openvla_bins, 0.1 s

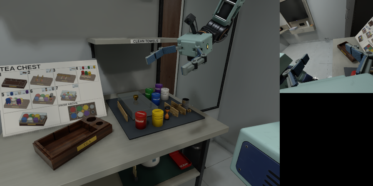R 68 -81 455, -76 53 -38, -60 -33 73, 138. Camera 393, 0 -93 -36

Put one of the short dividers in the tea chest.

127 136 135 127 138 122 255
